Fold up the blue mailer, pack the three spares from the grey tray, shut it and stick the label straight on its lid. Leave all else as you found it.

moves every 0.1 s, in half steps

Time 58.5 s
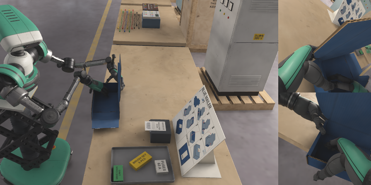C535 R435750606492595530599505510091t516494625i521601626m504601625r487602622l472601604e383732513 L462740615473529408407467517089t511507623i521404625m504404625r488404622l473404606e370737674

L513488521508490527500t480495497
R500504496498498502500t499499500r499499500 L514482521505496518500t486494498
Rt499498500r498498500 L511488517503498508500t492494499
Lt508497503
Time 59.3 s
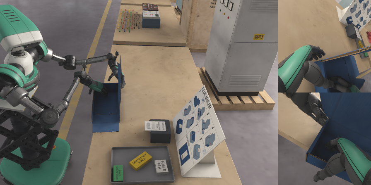C535 R435750604491596528599505513093t515493624i521601626m504601625r487601621l472601604e383731512 L464738618474530408412453510084t512502624i521404625m504404625r488404622l473404606e373732676

R496500500
R494500500 L498500498
hold
hold
hold
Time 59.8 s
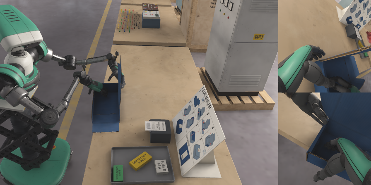C535 R434750604491596528599505513093t515493624i521601626m504601625r487602621l472601604e382731512 L464738618474530408412453510083t515502625i521404625m504404625r488404622l473404606e373732676

R499504458483486489500t500501500r500498500l500499501 L479490539497488488500
R500510418467474480500t500507502i500497501m500498500r500496500l500497501 L460478575494476473500t500501500i500501500
R499514410464470477500t500501500i500499500r500498500l500501500 L457466589493476465500t500500499m500501500
R497518426469474480500t500505501i500498500m500499500r500498500l500499501e483476437 L470456584491484463500t500499500i500502500m500502500r500501500l500501500
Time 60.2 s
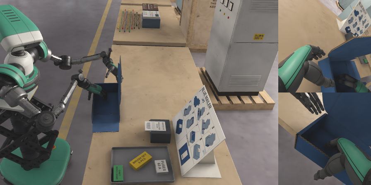C535 R434752593498599513597499524089t515496625i521600626m504600625r487599621l473598606e380729501 L460735628488530405407464501084t515502625i521404625m504404625r488404622l473404606e359737685

R501530454481484489500t500516501i500493501m500496500 L493446574491494463500t500496500i500503500
R501536482t501530501i500488501m500493500 L512438555493502463500t500498500i500502500m500502500r500502500l500501501
R500534496t501531500i499487501m500491501 L525432520494508469500t500496500i500502500
Rt501520498i499489500 L529436486494508475500t501500500i500500501
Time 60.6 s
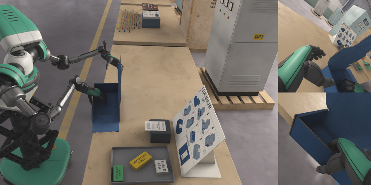C535 R435755585508600503593491534059t516520627i521591628m505596624r487598621l472598606e378727496 L459720641498526403400493500078t515499624i521407625m504406625r488406621l473405607e357737686

R496530496t501510497i500486498m500485500r500494500l500495502 L517458459495506486500t500501500i500499500
Rt499483497i501498497m499489501r500490500l500493503 L498484448498506494500
Rt499474496i500503496m499493500r500497500l500498501 L469498462
Rt499467496i500505498m499499502r500505500l500504498 L445500480e452514523
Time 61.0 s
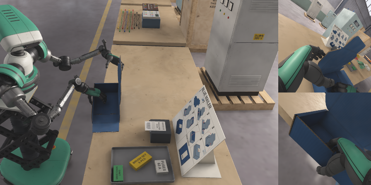C535 R436755585510599503593490534069t515509625i521593625m505595624r487591621l472593608e377727496 L459715633496524403400500505079t515500624i521406625m504406625r488406621l473405607e359739684

Rt500484499i500507499r500507500l500505498 L435500489498496502500i500501500
Rt500497501i500504500m499499503 L435500485500492502500
Rt500505502i500500501 L446502474500486502500
Rt500504501m498498503 L459502463500482500500m500502500
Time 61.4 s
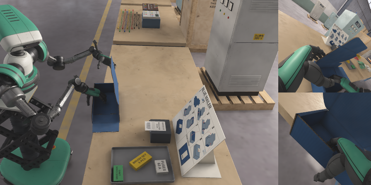C535 R435755585510599503593490534089t515494624i521599624m505597624r487598621l472598606e377727495 L445715629502524403400499498080t515500624i521405625m504405625r488406621l473405607e345741689

L473500456500482500500i500503501
L488498449500484500500m501503501
Rm498498504 L502500446500486500500i501504501
L510502447500486500500m501502500
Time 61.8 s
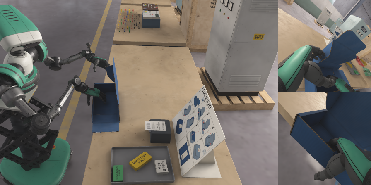C535 R435755585510599503593490535086t515496624i521597625m504598624r487598621l472598606e377727496 L442714620515524404401500485079t515500624i521405626m504407626r488406622l473405607e340743690

L518502451500490500500i501504500
Rm499498503 L521502459t500499500i500503500r500501500
L517502491t500496500i500502500m499501500
L510502531500502502500t500498500i500501500m499500500r500502500l500501501
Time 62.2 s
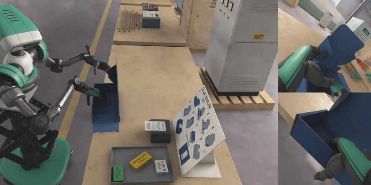C535 R435755585510599503593490535086t515496624i521597625m504597625r487598621l472598606e377727495 L444714612519524405402500480077t515500624i521408625m505408625r488406621l473405607e344745686

L503504566500504502500t500496500i500502500m499501500r500501500
L500504584500506500500t500501500i499500500r500502500l500502501
L497502592500506500500t500499500i500501500m500501500
L498502588500504500500t500501500
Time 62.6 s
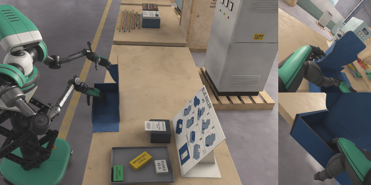C535 R435755585510599503593490535086t515496624i521597625m504597625r487598621l472598606e377727495 L443714629516524404401500483074t515497624i521409625m504409625r488408621l473407608e338741693

L500502554
L503502518
Rm499498502
hold
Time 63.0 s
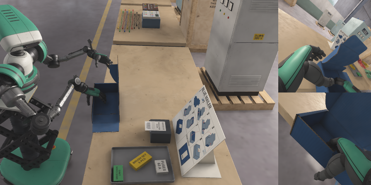C535 R435755585510599503593490535086t515496624i521597625m504597625r487598621l472598606e377727495 L442714636515524404401500484073t515497625i521409625m504409625r488409621l473407608e335740694

hold
hold
L508504499
Rm498498502 L510504499
hold
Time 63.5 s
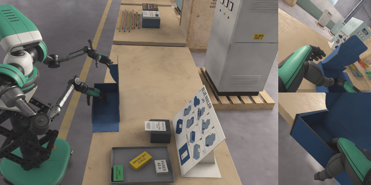C535 R435755585510599503593490535086t515496624i521597625m504597625r487598621l472598606e377727495 L443714636515524404401500484073t515497625i521409625m504409625r488409621l473407608e336740694

L506504500
hold
hold
R503490486499506508500 L469502482502516502500t500497500i500502500m500502500r500502500l500502501
